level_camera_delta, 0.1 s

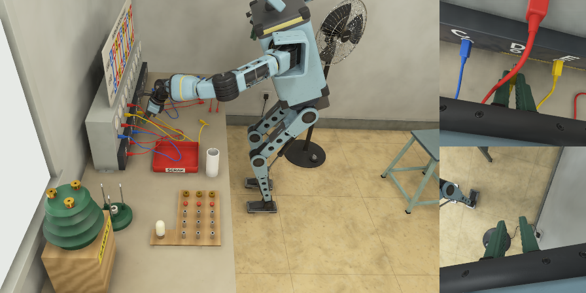R 273 1015 2326, -22 97 -12, -49 -1 87, 22. L -291 1062 1450, -48 88 0, -1 0 100, 11. Base. Camera 1117, 4 64 77, 100 -6 0

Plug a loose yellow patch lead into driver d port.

L491500498500499500489 B500500500
